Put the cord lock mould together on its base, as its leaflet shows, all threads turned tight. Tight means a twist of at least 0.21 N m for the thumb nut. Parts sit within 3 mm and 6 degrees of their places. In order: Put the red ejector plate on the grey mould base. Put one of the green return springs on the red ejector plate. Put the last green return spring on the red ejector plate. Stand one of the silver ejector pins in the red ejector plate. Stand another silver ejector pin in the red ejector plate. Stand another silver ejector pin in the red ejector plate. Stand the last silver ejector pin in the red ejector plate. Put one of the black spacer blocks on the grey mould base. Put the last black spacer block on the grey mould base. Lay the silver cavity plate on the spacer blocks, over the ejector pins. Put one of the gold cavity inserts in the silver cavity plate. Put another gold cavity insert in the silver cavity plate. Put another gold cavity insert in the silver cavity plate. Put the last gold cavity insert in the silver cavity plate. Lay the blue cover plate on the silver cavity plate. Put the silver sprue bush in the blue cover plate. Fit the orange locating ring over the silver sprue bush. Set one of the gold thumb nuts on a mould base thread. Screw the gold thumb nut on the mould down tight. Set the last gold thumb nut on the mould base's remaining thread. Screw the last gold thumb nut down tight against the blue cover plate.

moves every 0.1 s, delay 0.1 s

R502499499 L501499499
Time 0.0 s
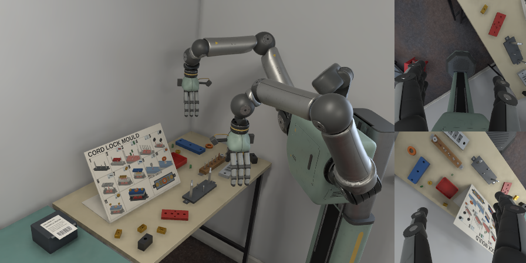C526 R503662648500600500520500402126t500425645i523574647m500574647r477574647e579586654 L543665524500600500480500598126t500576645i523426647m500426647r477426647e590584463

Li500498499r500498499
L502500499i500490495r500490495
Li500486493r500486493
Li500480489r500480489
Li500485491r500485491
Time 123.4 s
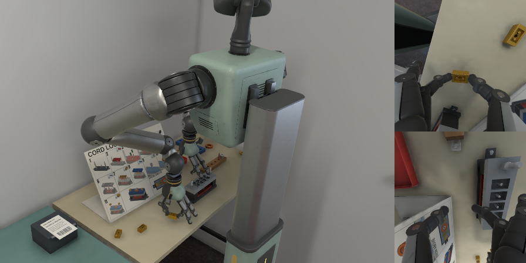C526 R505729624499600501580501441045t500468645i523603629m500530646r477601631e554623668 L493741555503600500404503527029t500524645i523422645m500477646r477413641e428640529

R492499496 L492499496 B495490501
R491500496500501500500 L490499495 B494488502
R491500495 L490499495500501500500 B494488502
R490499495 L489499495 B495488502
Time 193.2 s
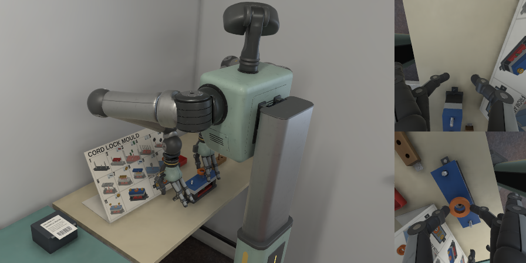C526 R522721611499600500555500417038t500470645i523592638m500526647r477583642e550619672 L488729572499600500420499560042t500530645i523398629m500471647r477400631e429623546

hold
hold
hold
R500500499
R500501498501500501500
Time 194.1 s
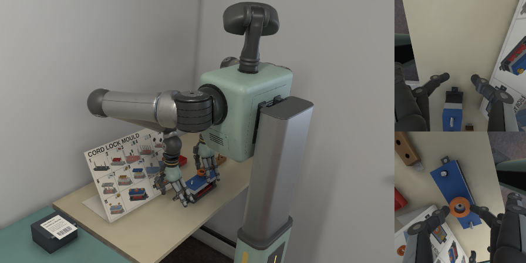C526 R522722611497600501554502416038t500470645i523592638m500526647r477583642e549620672 L488729572499600500420499560042t500530645i523398629m500471647r477400631e429623546

R500502500
R500502499
R501503499
R501504499t500505499m500493498
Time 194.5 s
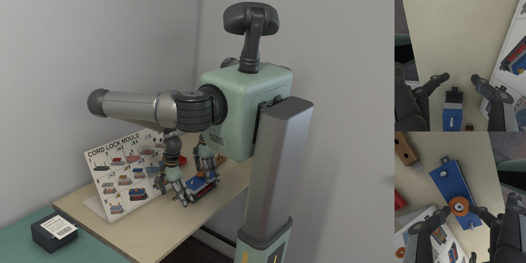C526 R522724611497600501554502416031t500474644i523592638m500523646r477583642e549621671 L488729572499600500420499560042t500530645i523398629m500471647r477400631e429623546

R500499499t500499501i500510492m500503501r500518489
R500499500t500498501
Rm500504502r500515489
Ri500505496r500507494
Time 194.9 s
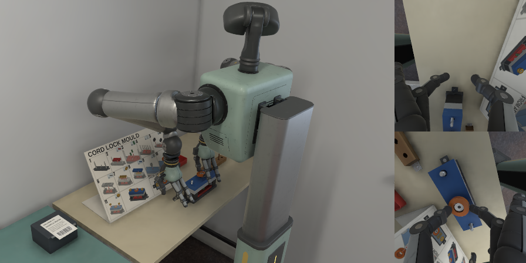C526 R522724611497600501554502416033t500474645i523599632m500525646r477597634e549621671 L488729572499600500420499560042t500530645i523398629m500471647r477400631e429623546

R501499499
Rm500499500
Rt500499500m500499499
R501499499t500497500m500500499
R501498499t500493500i500502498m500504499
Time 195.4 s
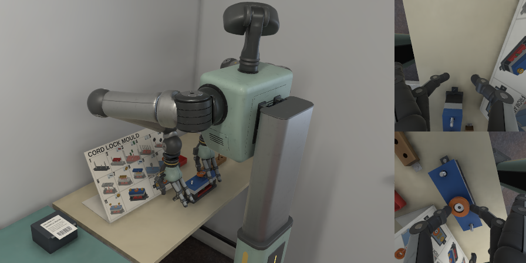C526 R522724611497600501554502416035t500473645i523601631m500526647r477602630e549621671 L488729572499600500420499560042t500530645i523398629m500471647r477400631e429623546

Rt500490500m500508500
Rm500509500
Rm500506500
hold
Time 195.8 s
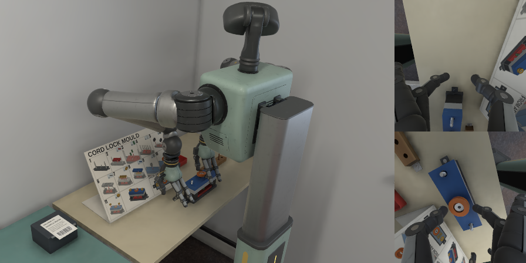C526 R522724611497600501554502416052t500465645i523601631m500534646r477602630e549621671 L488729572499600500420499560042t500530645i523398629m500471647r477400631e429623546

hold
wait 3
R501495499500501499500
R501492500499502499500t500502500i500502498m500498500
R500492500499502499500t500505500m500495500
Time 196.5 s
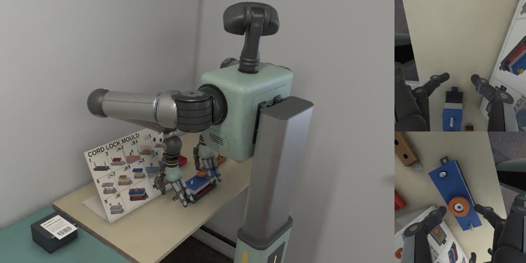C526 R523723611498600501554502416053t500464645i523601631m500535646r477602630e549621671 L488729572499600500420499560042t500530645i523398629m500471647r477400631e429623546

R500494499t500509500m500492500
Rt500511500i500502498m500489500
Rt500512500m500488500
Rt500502499i500502498m500497499
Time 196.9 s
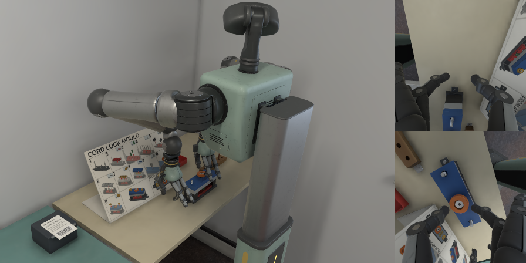C526 R522721611499600500553501415040t500470645i523601631m500528647r477602630e550619672 L488729572499600500420499560042t500530645i523398629m500471647r477400631e429623546

Rt500506499i500499500m500492498r500496503
Rt500502500i500502498m500498500r500501499
Rt500504501i500503497m500497501r500501499
Rt500499500m500502501
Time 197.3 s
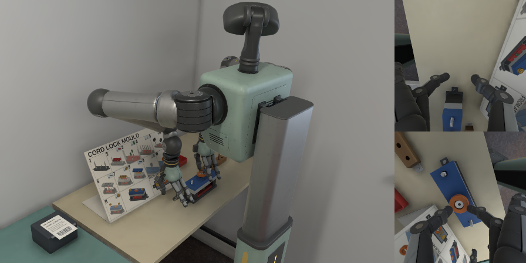C526 R522721611499600500553501415025t500477644i523598633m500519645r477600631e550619672 L488729572499600500420499560042t500530645i523398629m500471647r477400631e429623546

Rt500503499i500503497m500495499r500499501
Rt500502500i500504496m500499500r500501500
Rt500503499m500497499
Rt500505499i500502499m500494498r500495504
R501501500t500500501i500505496m500500501r500500499
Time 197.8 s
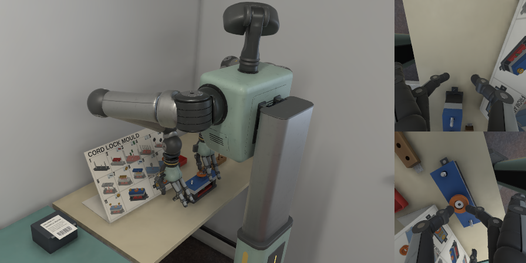C526 R522721611499600500553501415020t500480644i523598633m500517646r477602629e550619672 L488729572499600500420499560042t500530645i523398629m500471647r477400631e429623546

R501503500t500501500m500499500r500501500
R501504499t500499501m500503502
R500503499
R500503499r500501500
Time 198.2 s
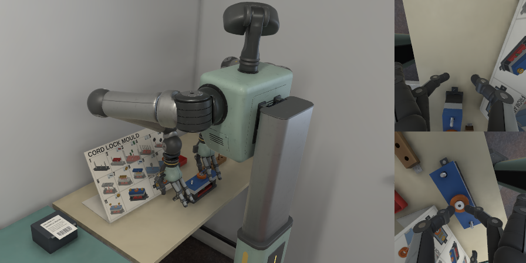C526 R523722611499600500553500415018t500481645i523602630m500516646r477602629e550620672 L488729572499600500420499560042t500530645i523398629m500471647r477400631e429623546

R500504499m500501500
R501504499
R501503499
R501503499
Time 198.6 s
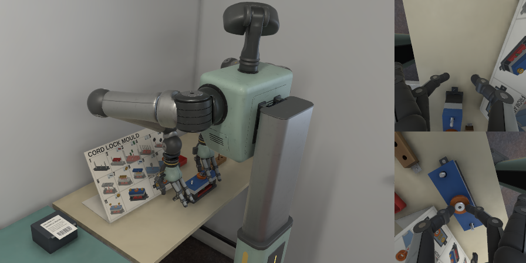C526 R522724612499600500553501415020t500480645i523602629m500518647r477603629e550622672 L488729572499600500420499560042t500530645i523398629m500471647r477400631e429623546

R501503499
R501499499
hold
hold
hold
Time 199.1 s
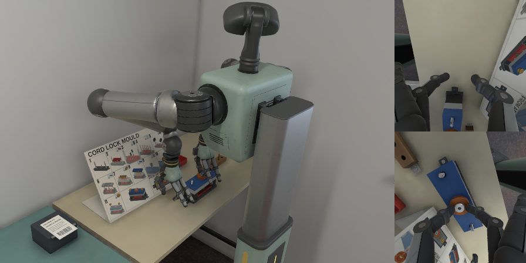C526 R522725612499600500553501415020t500480645i523602629m500518647r477603629e550622672 L488729572499600500420499560042t500530645i523398629m500471647r477400631e429623546

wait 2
R500498499 L500499498
R500492499 L496499493
R500485500t500498500m500502500 L491500486
R498483506500498500500t500495500m500505500 L484500476
R495486514500495500500t500491500m500509500 L480499468
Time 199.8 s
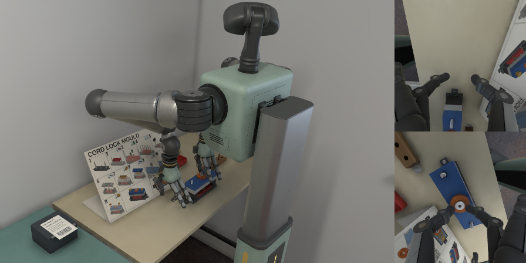C526 R522720612499600500553501415021t500480645i523602629m500518647r477603629e551618673 L485729568499600500420499560042t500530645i523398629m500471647r477400631e426622539

R491496524500491499500 L482499472
R488506534500488499500 L488500482
R485511545500486500500 L495500491
R483513552500484501500e521495507
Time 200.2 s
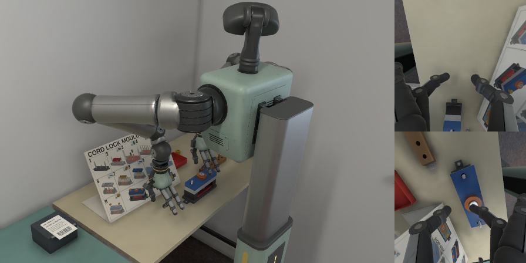C526 R519719622500600500563500422036t500472645i523602629m500526647r477603629e557616675 L478729558500600501420499560042t500530645i523398629m500471647r477400631e422621528

R482514554500484501500e516496505 L501499500
R481513554500485500500e509496503
R481513553500486500500
R480514554501488501500
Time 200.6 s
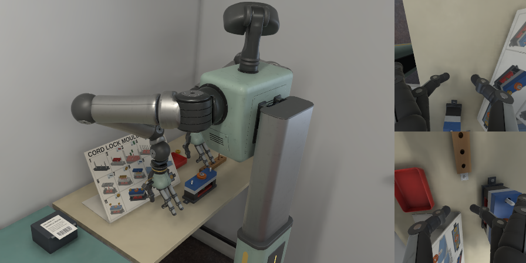C526 R511726646500600499579500439038t500471645i523602629m500527647r477603629e564614677 L478729558499600500420499560042t500530645i523398629m500471647r477400631e422621527

R481514554501491501500
R481513554501493500500
R480513555500495500500
R479514555500496501500
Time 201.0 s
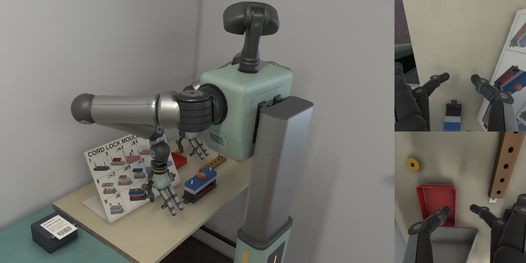C526 R502733673500600500588500452038t500471645i523602629m500527647r477603629e560616676 L478729558499600500420499560042t500530645i523398629m500471647r477400631e422621527

R481513552
R482511549501498501500
R489507533
R493503519
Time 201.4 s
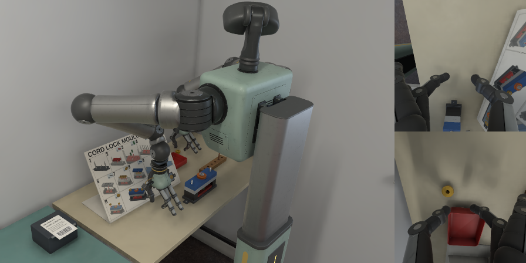C526 R495739696500600499590500456038t500471645i523602629m500527647r477603629e550622671 L478729558499600500420499560042t500530645i523398629m500471647r477400631e422621527

R497501509
R499500504501500500500
hold
R501499500
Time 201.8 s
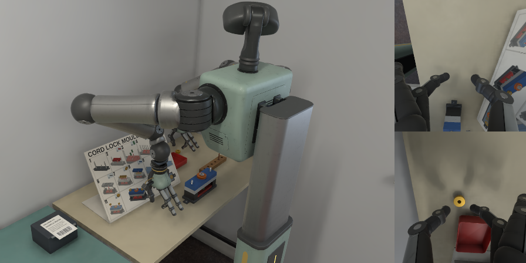C526 R493740700500600500590500456038t500471645i523602629m500527647r477603629e548623670 L478729558499600500420499560042t500530645i523398629m500471647r477400631e422621527

hold
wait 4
L501500500
hold
hold
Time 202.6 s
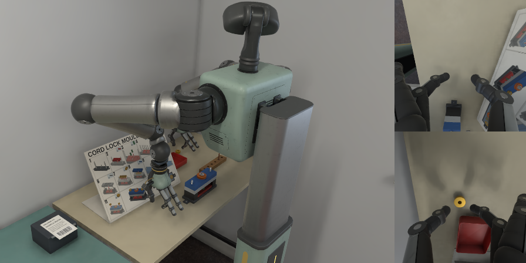C526 R493740700500600500590500456038t500471645i523602629m500527647r477603629e547624670 L478729558499600500420499560042t500530645i523398629m500471647r477400631e422621527

hold
R501508499
R501517499t500502500m500498500
R501518498t500505500m500495500
R500513499
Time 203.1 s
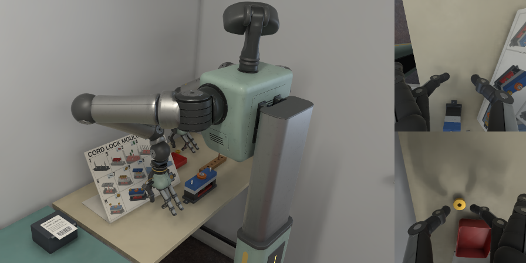C526 R494744700500600500590500456038t500471645i523602629m500527647r477603629e546627668 L478729558499600500420499560042t500530645i523398629m500471647r477400631e422621528

R501508499t500505500m500495500
R501502498t500505500m500495500
Rt500505500m500495500
Rt500502499m500498499
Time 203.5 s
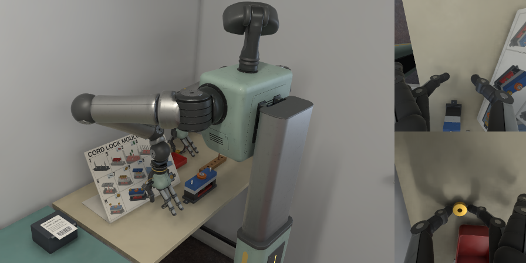C526 R493748700500600500590500456026t500477645i523602629m500521647r477603629e545630667 L478729558499600500420499560042t500530645i523398629m500471647r477400631e422621528

Rt500505498i500499501m500492497r500497502
Rt500508497i500495504m500486495r500494505
R501497499t500510496i500493506m500484494r500494505
R501490499t500510497r500494505
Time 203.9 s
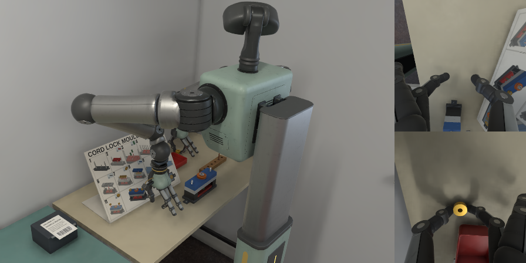C526 R493748700500600500590500456023t500478645i523601630m500519646r477600631e545630667 L478729558499600500420499560042t500530645i523398629m500471647r477400631e422621528

R501481499i500494505r500494505
R501470498t500510497i500494505r500493505
R502461497i500494505r500493504
R504461488500498500500r500493504
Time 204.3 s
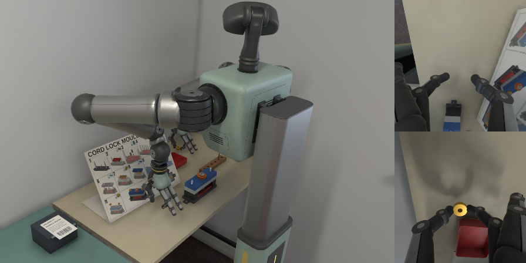C526 R493740700500600500590500456022t500479644i523594637m500519646r477593637e548624670 L478729558499600500420499560042t500530645i523398629m500471647r477400631e422621528

R505467477500496500500i500497502r500493504
R508479465500495500500r500493504
R510488455500494500500r500493504
R512492446500493499500
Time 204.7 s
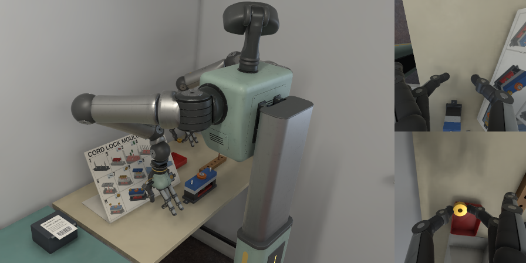C526 R495727691499600501592501460022t500479644i523588641m500519646r477584642e556613675 L478729558499600500420499560042t500530645i523398629m500471647r477400631e422621528

R513492441500492499500
R513493440499491500500e501494501
R513493440499491500500
R513493439499491500500
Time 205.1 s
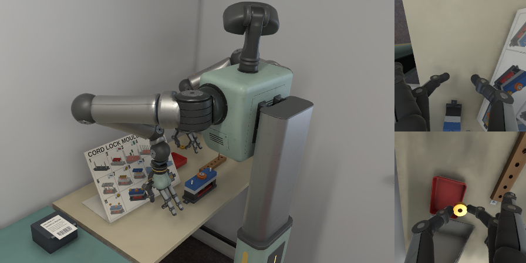C526 R499724666499600501596501471022t500479644i523587641m500519646r477580644e560610676 L478729558499600500420499560042t500530645i523398629m500471647r477400631e422621528

R513493440500491500500
R513493440500491499500
R513492441500492499500
R513492439499492500500e473502488
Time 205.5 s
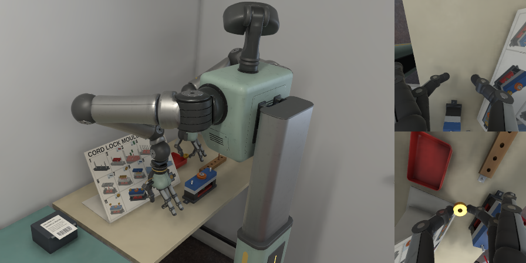C526 R505720637499600501599501486022t500479644i523587641m500519646r477580645e553611674 L478729558499600500420499560042t500530645i523398629m500471647r477400631e422621528

R513493440499491500500e468502484
R513493441500491500500e464504481
R512493444500492500500e462505476
R511497453500493499500
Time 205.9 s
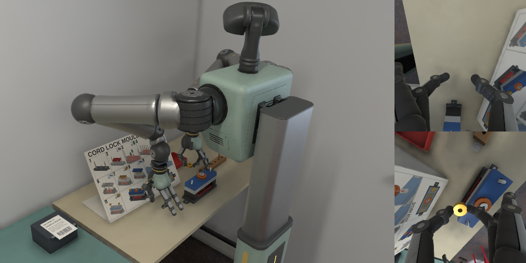C526 R509718614499600501600501498022t500479644i523587641m500519646r477580645e542611669 L478729558499600500420499560042t500530645i523398629m500471647r477400631e422621528

R509500465500495499500
R505506480499497500500
R503509492
R502508498
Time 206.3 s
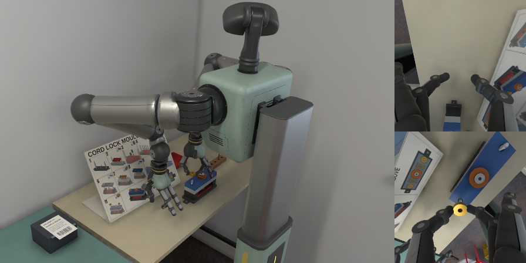C526 R511719597500600500600500506022t500479644i523587641m500519646r477580645e530616660 L477729557500600500420499560042t500530645i523398629m500471647r477400631e422621528

R501505499
R501502499
R501500499
hold
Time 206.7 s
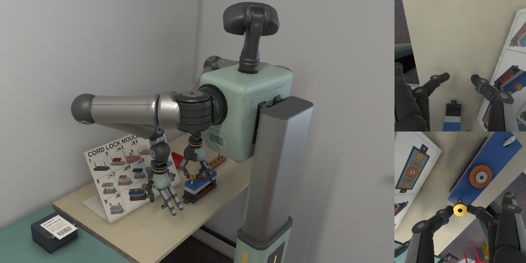C526 R512721597500600500600500506022t500479644i523587641m500519646r477580645e530617660 L478729558499600500420499560042t500530645i523398629m500471647r477400631e422621528

hold
hold
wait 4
R501500500
R501502500499500499500
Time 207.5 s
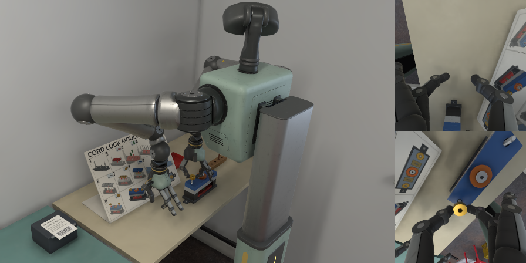C526 R512721597499600500600501506022t500479644i523587641m500519646r477580645e530617660 L478729558499600500420499560042t500530645i523398629m500471647r477400631e422621528

R501502500
R501502500
R501502500
R501502500
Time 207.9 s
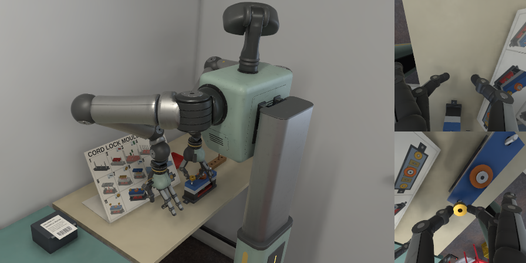C526 R512722597501600499600500506022t500479644i523587641m500519646r477580645e530618660 L478729558499600500420499560042t500530645i523398629m500471647r477400631e422621528

R501502500
R501502500
R501502500
R501502500
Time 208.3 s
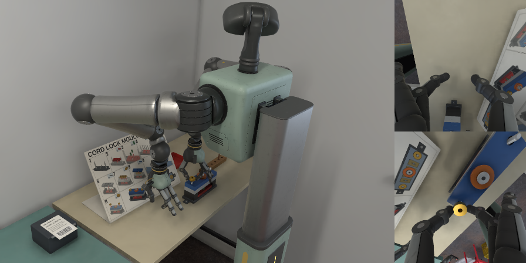C526 R511723597500600499600500506022t500479644i523587641m500519646r477580645e530619660 L478729558499600500420499560042t500530645i523398629m500471647r477400631e422621528

R501503499
R501503499
R501503500
R501503500
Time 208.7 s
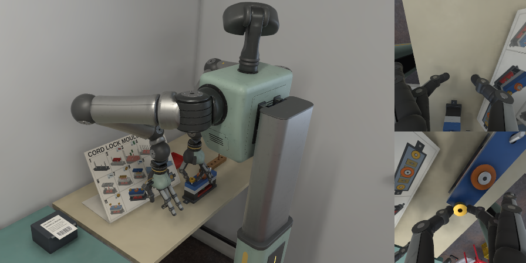C526 R511725597500600499600500506022t500479644i523587641m500519646r477580645e530620660 L478729558499600500420499560042t500530645i523398629m500471647r477400631e422621528

R501502500
hold
R502500500
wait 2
R501500500500523499500t500512496m500483494r500499500
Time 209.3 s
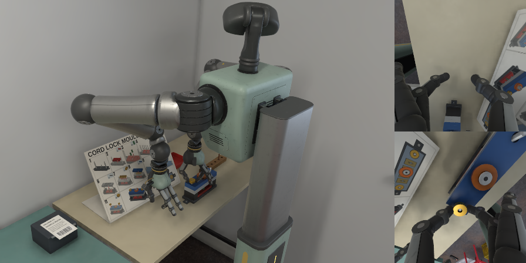C526 R511726597500600499600500506022t500479644i523587641m500518646r477580645e531621660 L478729558499600500420499560042t500530645i523398629m500471647r477400631e422621528

R501499500501546499500m500482494
R502499500501554500500m500482493r500498500e505509501
R502500500501554500500
R501499500501555500500
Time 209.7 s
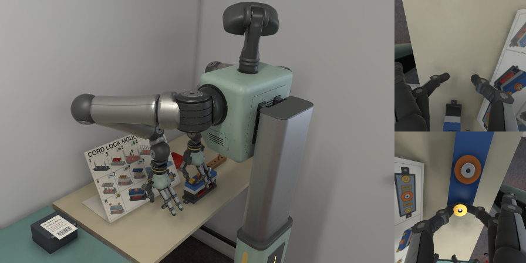C526 R511726597500600499583499444022t500479644i523587641m500518646r477578645e533625661 L478729558500600500420499560042t500530645i523398629m500471647r477400631e422621528

R501499500501555500500e499498499
R501499500501555500500e497494499
R501499500501554499500
R501499500501554500500e500500501
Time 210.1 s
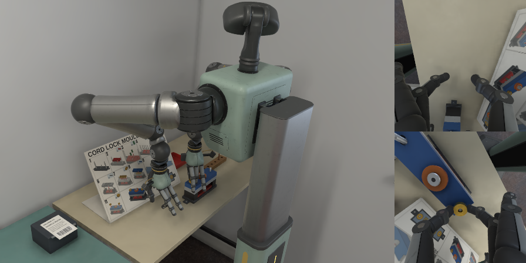C526 R511726597500600499525499403022t500479644i523587641m500519646r477577645e533625660 L477729558499600500420499560042t500530645i523398629m500471647r477400631e422621528

R502499500501555500500e498494501
R502499500501556500500
R502499500500554500500e504503502
R502499500500554500500e499494501
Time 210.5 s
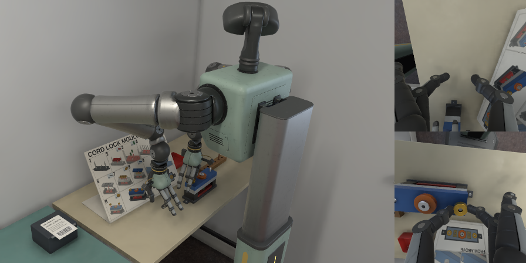C526 R511726597500600500445500416022t500480644i523587641m500519646r477577645e533625660 L477729558500600500420499560042t500530645i523398629m500471647r477400631e422621528

R502499500501554500500t500509497i500501499m500485495
R502498500501555500500t500503499i500501500m500495498e503505501
R502499500500547500500t500499500m500499500
R502499500500508500500i500501499m500500499
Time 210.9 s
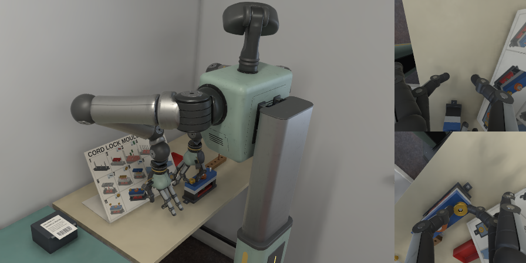C526 R511726597500600500401500484023t500479644i523586642m500520646r477577645e533626661 L477729558500600500420499560042t500530645i523398629m500471647r477400631e422621528

R501499500500466500500t500499500m500500499e495492498
R501499499500447500500t500498500
R501499499500444500500t500496500i500502499m500502500r500503499
R501499499500444500500t500496500m500502500e494488498
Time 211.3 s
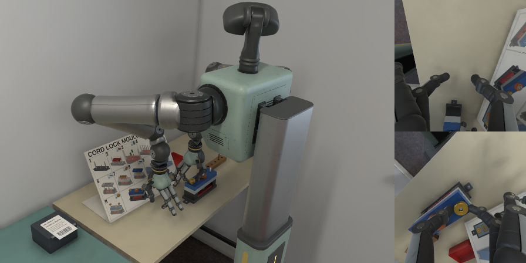C526 R512725597500600500415500447027t500478645i523587641m500522646r477577645e531623660 L478729558500600500420499560042t500530645i523398629m500471647r477400631e422621528

R501499500500444501500i500502499
R501499500500443501500i500505497r500508496
R501500500500444500500t500499500i500508494r500515491e494490496
R500500499500443500500t500499500i500509493r500516490
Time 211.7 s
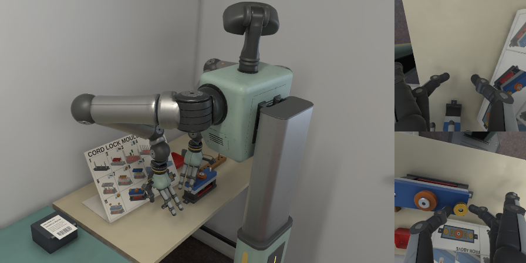C526 R512725597499600500483500401032t500474645i523591639m500524646r477583642e529618659 L478729558499600500420499560042t500530645i523398629m500471647r477400631e422621528

R501499500500444500500m500501500r500514490e494487496
R501499500500444500500i500505496r500509493
R501499500500443500500t500501500i500507494m500499500r500507495
R501499499500444500500t500504500m500496500e493487493
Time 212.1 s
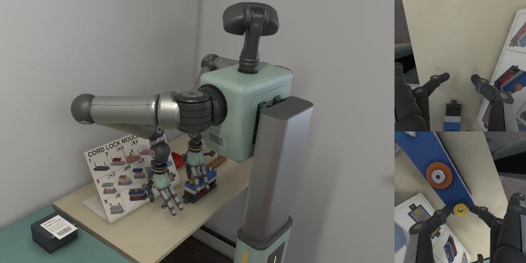C526 R511726597499600500564501423033t500474645i523597634m500525646r477599632e526613657 L478729558499600500420499560042t500530645i523398629m500471647r477400631e422621528

R501499500500443500500
R501500500500444500500t500504500m500496500
R501500500500451500500t500504500m500496500
R502499500500490500500t500499500m500496500e499496499 Le500500500
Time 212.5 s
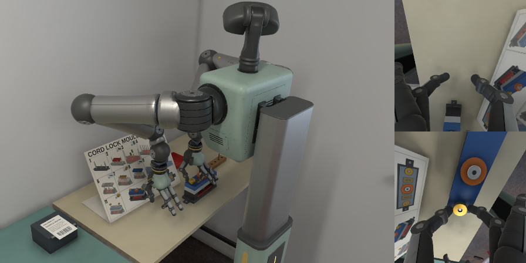C526 R511725597499600500599501486027t500477645i523602630m500521646r477603629e523609655 L477729558499600500420499560042t500530645i523398629m500471647r477400631e422621528

R502499499500534500500t500501500m500499500
R501499499500553500500t500505498i500499500m500493497r500498501
R501500500500556501500t500511497i500496503m500486495r500495504e508513507
R501500500500557501500t500514495i500493506m500482493r500494505
